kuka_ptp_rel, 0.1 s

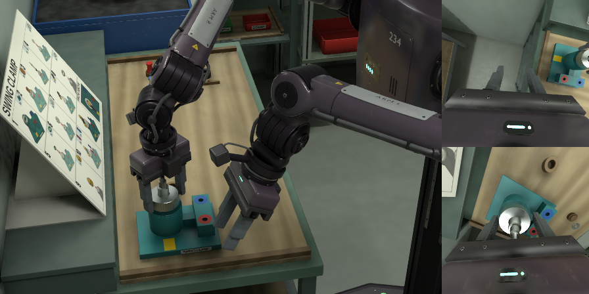R joints 112 1 -128 66 -63 35 45, 582 -32 103, -1 0 -100, -93 -37 1, 69. L joints 114 52 -104 115 -74 -9 -31, 537 196 188, 47 -3 -88, -6 -100 0, 46. Torso joints 728. Base. Camera 832 1047 1010, -26 -77 -58, -94 35 -3

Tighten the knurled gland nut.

R: PTP_REL {A1 -0.09, A2 -0.20, A3 -0.03, A4 -0.19, A5 -0.18, A6 0.11, A7 -11.64}
L: PTP_REL {A1 -0.07, A2 0.06, A3 -0.05, A4 0.04, A5 0.09, A6 -0.09, A7 -0.03}
